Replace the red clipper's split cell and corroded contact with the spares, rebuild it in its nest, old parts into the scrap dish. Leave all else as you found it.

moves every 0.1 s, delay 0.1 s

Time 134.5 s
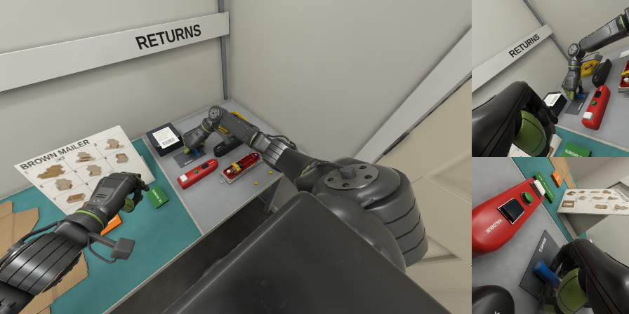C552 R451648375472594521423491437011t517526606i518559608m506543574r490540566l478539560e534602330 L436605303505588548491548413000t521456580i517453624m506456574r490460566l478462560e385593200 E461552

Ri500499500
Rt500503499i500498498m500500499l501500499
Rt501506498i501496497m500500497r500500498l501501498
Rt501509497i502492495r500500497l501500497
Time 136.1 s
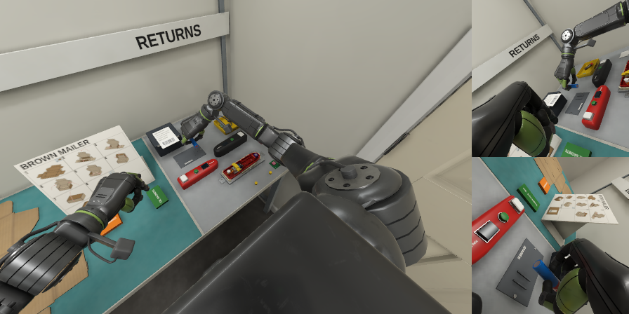C552 R453630374473593524419492441006t518530608i519559609m507544564r490541557l479541552e539598333 L436605303505588548491548413000t521456580i517453624m506456574r490460566l478462560e385593200 E461552

R542495486504531497500m500501499r499501499l500501499
R546498485504535498500
R547499484504536498500
R547499484505536497500t499507495r500502500
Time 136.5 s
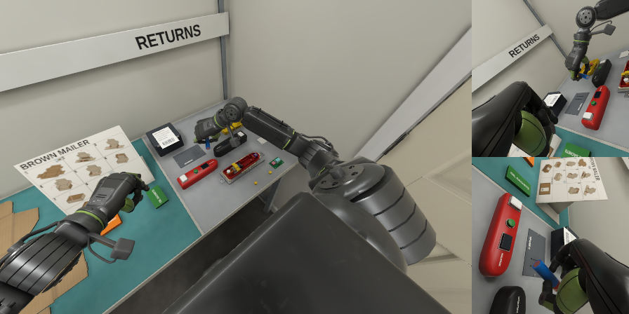C552 R472627370492592538401498484006t518530608i519559609m507545562r490542556l478542551e561600327 L436605303505588548491548413000t521456580i517453624m506456574r490460566l478462560e385593200 E461552

R547499484505537497500
R547500486505537497500e522510476
R547500487505537497500
R548500487505538496500
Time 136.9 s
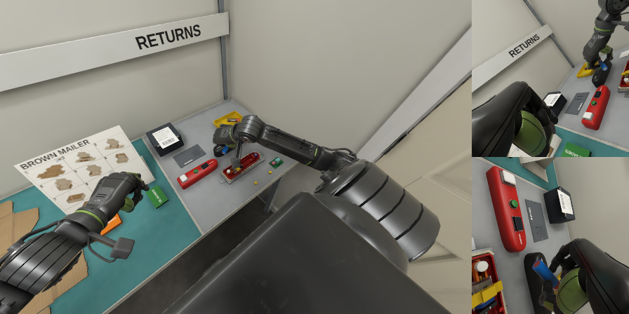C552 R493627364517589543407500537006t518530608i519559609m507545562r490543556l478542551e577602317 L436605303505588548491548413000t521456580i517453624m506456574r490460566l478462560e385592200 E461552

R544503488504535496500
R536513490503528497500
R524521493502520498500
R512526496501510498500
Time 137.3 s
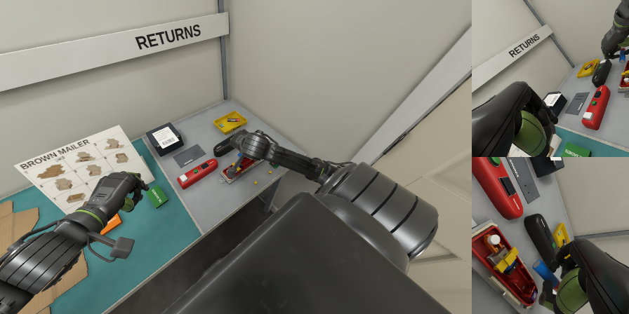C552 R511630359538585536433499574006t518530608i519559609m507545562r490543556l478542551e581607309 L436605303505588548491548413000t521456580i517453624m506456574r490460566l478462560e385593200 E461552

R503522498
R500511499
R500502499
hold
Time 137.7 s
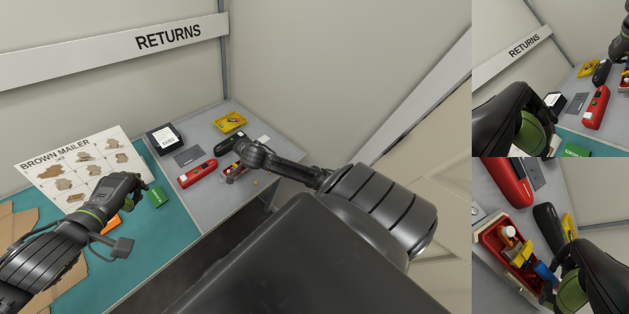C552 R513638359541585534436500577006t518530608i519559609m507545562r490543556l478542551e581609304 L436605303505588548491548413000t521456580i517453624m506456574r490460566l478462560e385593200 E461552

hold
R500501499499499499500
R501504498498497499500
R501506498
R500505498
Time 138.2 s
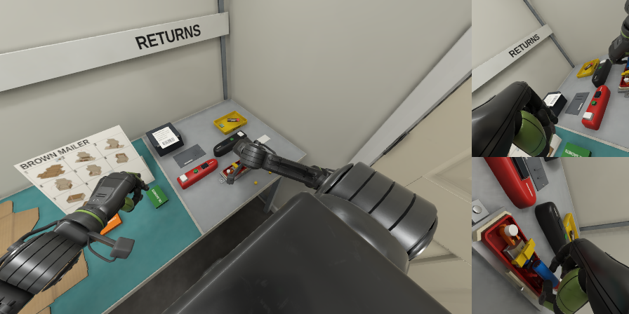C552 R513639359541585534435502576006t518530608i519559609m507545562r490543556l478542551e582609304 L436605303505588548491548413000t521456580i517453624m506456574r490460566l478462560e385593200 E461552

R498503498
R497501497
R498501497500500501500t498507495
R500501498499500501500
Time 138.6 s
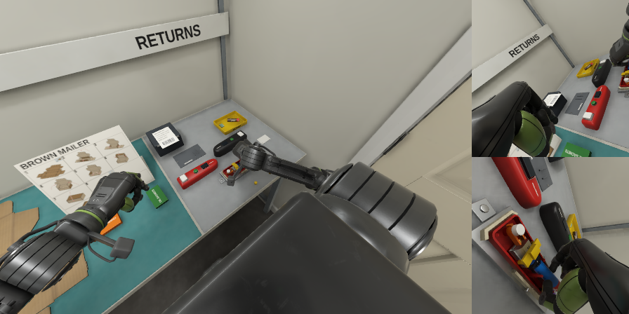C552 R512641358541585534434502575006t518530608i519559609m507545562r490543556l478542551e581610303 L436605303505588548491548413000t521456580i517453624m506456574r490460566l478462560e385593200 E461552

R501500499499500501500
R500499499
hold
hold
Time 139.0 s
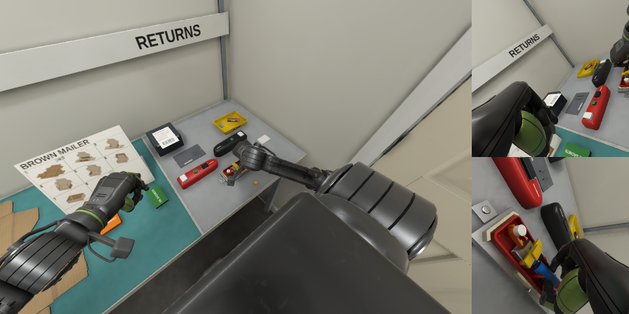C552 R512642358540586533434502576006t517531608i519559609m507545562r490543556l478542551e582610303 L436605303505588548491548413000t521456580i517453624m506456574r490460566l478462560e385593200 E461552

hold
R501500499499500502500
R501502499498500503500
R501503500497500504500
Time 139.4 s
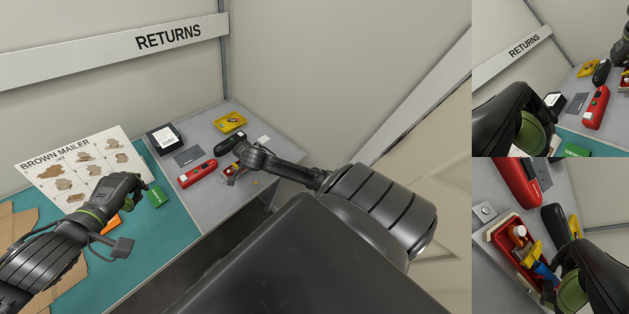C552 R512642358539586532434502575006t517531608i519559609m507545562r490543556l478542551e582609303 L436605303505588548491548413000t521456580i517453624m506456574r490460566l478462560e385593200 E461552

R501502500496500505500
R502502500496500505500
R501501500497500504500
R500499499500500500500
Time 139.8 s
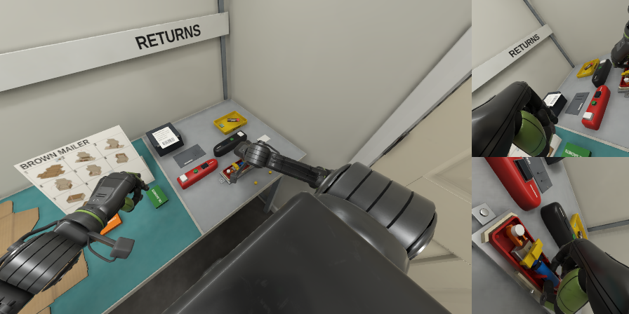C552 R512643358533590527434501575006t517531607i519559609m507545562r490543556l478542551e584608302 L436605303505588548491548413000t521456580i517453624m506456574r490460566l478462560e385593200 E461552

R500498499500500500500
R500499499500500500500
R501499499
hold
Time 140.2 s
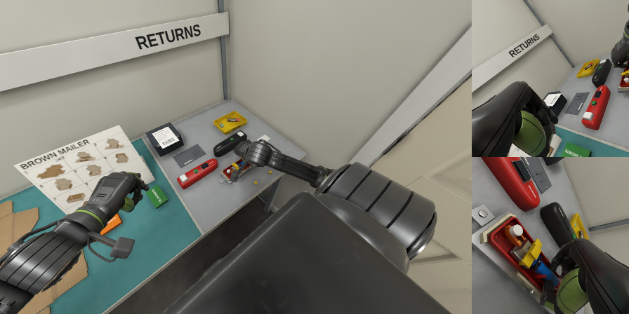C552 R512643358532591526434501575006t517531607i519559609m507545562r490543556l478542551e584608302 L436605303505588548491548413000t521456580i517453624m506456574r490460566l478462560e385593200 E461552

hold
hold
R500499499499500501500t500503498i501494497
Rt499500500i500499500
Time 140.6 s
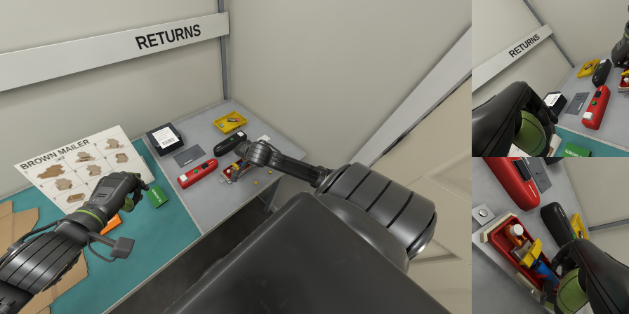C552 R512643358532591526434501575006t517531607i518559609m507545562r490543556l478542551e584608302 L436605303505588548491548413000t521456580i517453624m506456574r490460566l478462560e385593200 E461552

Rt500498500i500502500
Rt500495500i500504500
Rt500492500i499510499m500499503r500499502l500499501
Rt500496499m500499506r500498506l501497503
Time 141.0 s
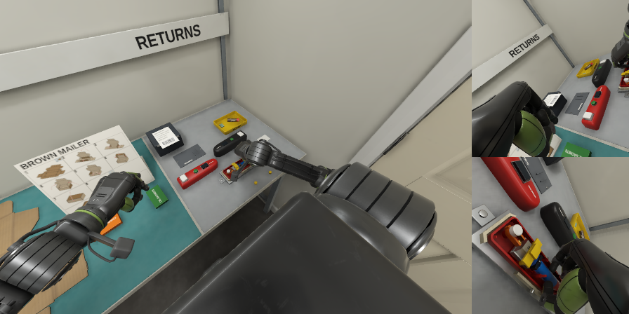C552 R512643358532591526434502575009t517529608i518561609m507545562r490543556l478542551e584608302 L436605303505588548491548413000t521456580i517453624m506456574r490460566l478462560e385593200 E461552

Rt500500499r500499504l500499504
R500498500i498505500m500500506r500497504l500499503
R499497500m500500506r500498504l500501504
R499496501r500499505l501499504
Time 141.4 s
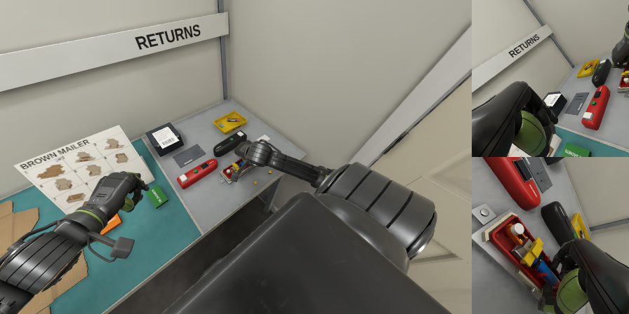C552 R512644358532591525434502575015t517526607i518566607m507544569r490541561l478540555e584608302 L435605303505588548491548413000t521456580i517453624m506456574r490460566l478462560e385593201 E461552

R500494500i500499500m500499503l501499504
R501490499
R500486498
R500483499i500499500
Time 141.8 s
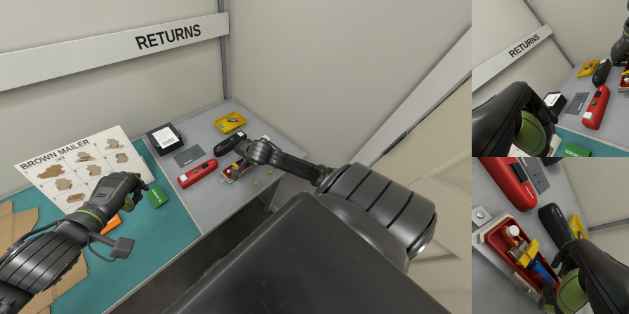C552 R512641358532591526434502575015t517526607i517569608m507543574r490540566l479539559e585607303 L436605303505588548491548413000t521456580i517453624m506456574r490460566l478462560e385593200 E461552

R500485500
hold
hold
hold
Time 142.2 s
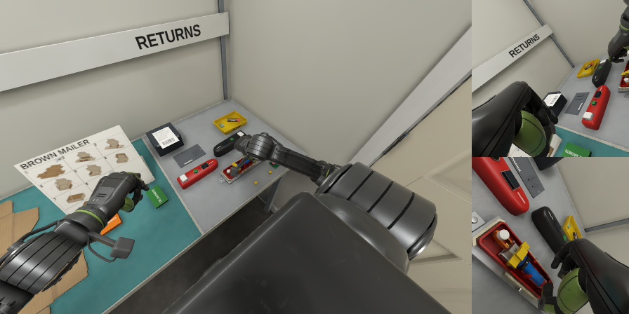C552 R512636359532591526434501576014t517526607i517568608m507543574r490540566l479539559e584606305 L436605303505588548491548413000t521456580i517453624m506456574r490460566l478462560e385593200 E461552

hold
R500486499t499494500i499506500
R502475502t499489501i499511500
R509475514498500504500
R518482527494501508500
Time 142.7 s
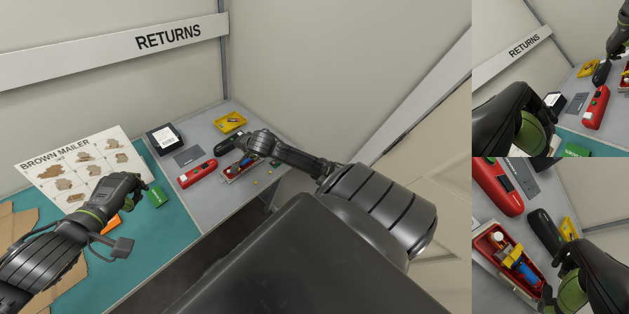C552 R513631359532591526434501575022t516521607i516573608m507543574r490540566l479539559e584605307 L436605303505588548491548413000t521456580i517453624m506456574r490460566l478462560e385593200 E461552

R525490539492502510500
R529495547491502512500
R531497550490502513500
R530498549491502514500
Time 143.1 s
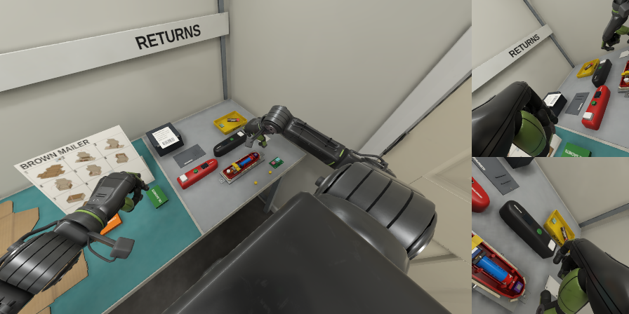C552 R522627374519597515436501577031t516515608i516579608m507543574r490540566l479539559e590598309 L436605303505588548491548413000t521456580i517453624m506456574r490460566l478462560e385593200 E461552

R527504543492502512500
R522513535493502510500
R513527521496501506500
R505538507
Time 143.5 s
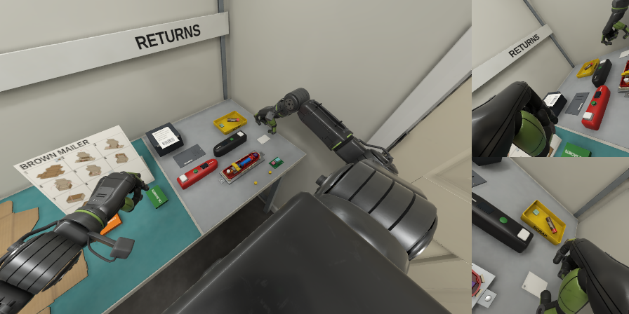C552 R533631394500600500438500578031t516515608i516579608m507543574r490540566l479539559e588596313 L435605303505588548491548413000t521456580i517453624m506456574r490460566l478462560e385593200 E461552

R501536500
R500526498
R499513498
hold
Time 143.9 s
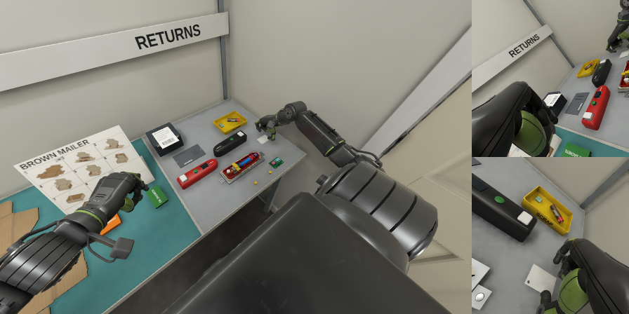C552 R534644395500600500438500578031t516515608i516579608m507543574r490540566l479539559e586600311 L435605303505588548491548413000t521456580i517453624m506456574r490460566l478462560e385592200 E461552

hold
hold
R500504499
R501510499500499500500
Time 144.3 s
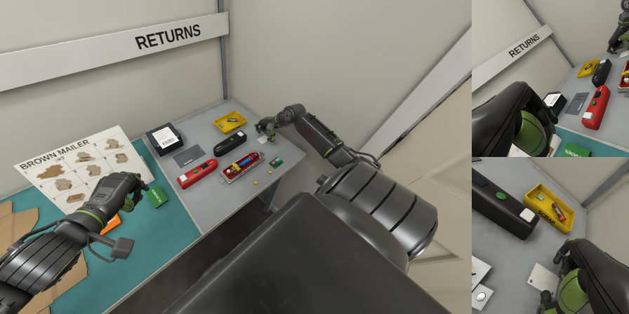C552 R534646395500600500438500578031t516515608i516579608m507543574r490540566l479539559e586600311 L435605303505588548491548413000t521456580i517453624m506456574r490460566l478462560e385593200 E461552

R500511499
R500507499
R500504499
R500502499
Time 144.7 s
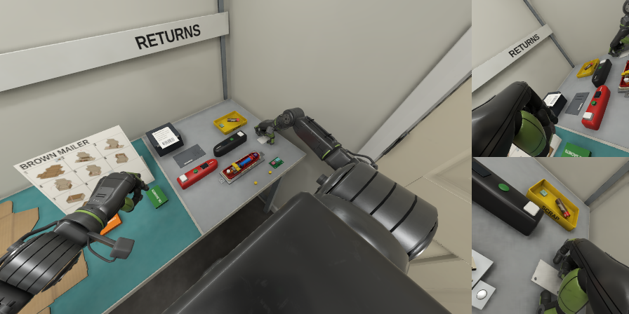C552 R534650395500600500437500578031t516515607i516579608m507543574r490540566l479539559e585602310 L435605303505588548491548413000t521456580i517453624m506456574r490460566l478462560e385593200 E461552

hold
hold
Rt500505499i500495500
hold
R500502499i500495500
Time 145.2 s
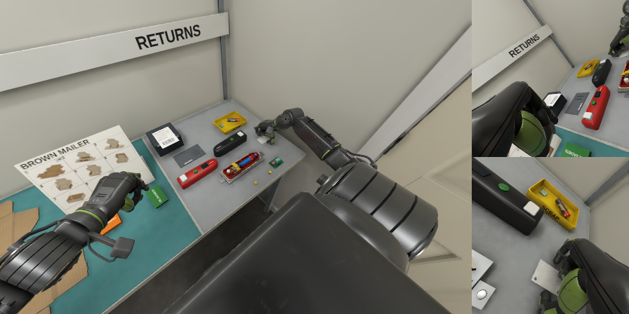C552 R534650396500600500437500578030t516515607i516578608m507543574r490540566l479539559e585602311 L435605303505588548491548413000t521456580i517453624m506456574r490460566l478462560e385593201 E461552

Rt501504500i501495500
Rt501503500i501495500
hold
R501501497t500502500i500495500
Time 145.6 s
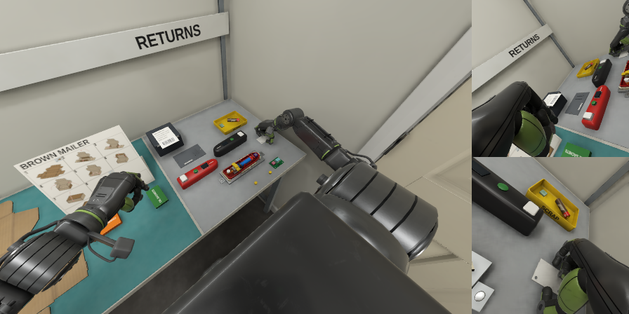C552 R534650396500600500437500578022t516521606i517572607m507543574r490540566l479539559e585602310 L436605303505588548491548413000t521456580i517453624m506456574r490460566l478462560e385593200 E461552

Rt500499500i500498500
Rt500502499i500496499m500500498r500500498l500500499
Rm500500497r500500497l500500498
Rt500504499i500495499m500500497l501500497
R500499498i501495499m500500497r500500497
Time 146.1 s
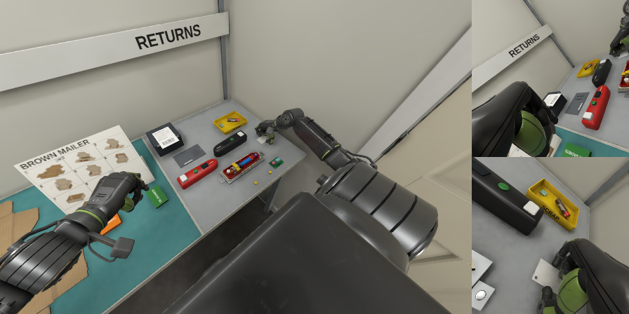C552 R534650396500600500437500578021t516521606i517572607m507543572r490540564l479539558e585602310 L436605303505588548491548413000t521456580i517453624m506456574r490460566l478462560e385593200 E461552

R500498498t500504499i501494499m500500497r500500497l500501498
R500496498t500505499m500500497l500501498
R501494498t500506498i501493498m500500497r500501497l500501498
R500491498t500507498i501492497l500501498
